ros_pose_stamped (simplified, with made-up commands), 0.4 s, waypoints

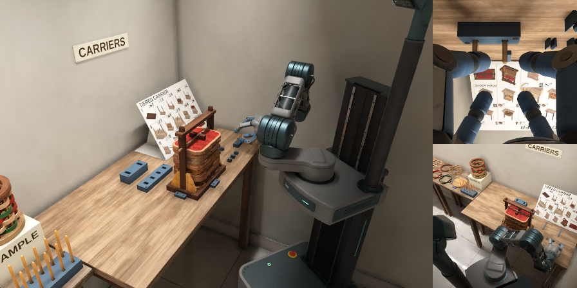R 91 -488 880, 48 -66 -58, 81 8 58, 52, tips 0 -35 157, 35 0 158, 0 36 157, -36 0 157. Base. Camera 899 775 1646, -41 -77 -49, -89 45 2
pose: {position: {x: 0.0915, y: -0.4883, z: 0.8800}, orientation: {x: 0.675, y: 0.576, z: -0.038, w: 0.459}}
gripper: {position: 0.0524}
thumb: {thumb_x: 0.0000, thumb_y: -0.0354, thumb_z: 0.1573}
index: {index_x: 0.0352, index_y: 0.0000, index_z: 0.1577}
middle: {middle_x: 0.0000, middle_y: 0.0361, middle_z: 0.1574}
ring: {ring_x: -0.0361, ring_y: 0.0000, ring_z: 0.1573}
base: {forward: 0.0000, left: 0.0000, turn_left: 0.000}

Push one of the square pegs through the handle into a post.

pose: {position: {x: 0.0991, y: -0.4982, z: 0.8679}, orientation: {x: 0.673, y: 0.579, z: -0.036, w: 0.459}}
gripper: {position: 0.0242}
thumb: {thumb_x: 0.0000, thumb_y: -0.0197, thumb_z: 0.1539}
index: {index_x: 0.0140, index_y: 0.0000, index_z: 0.1521}
middle: {middle_x: 0.0000, middle_y: 0.0155, middle_z: 0.1520}
ring: {ring_x: -0.0156, ring_y: 0.0000, ring_z: 0.1519}
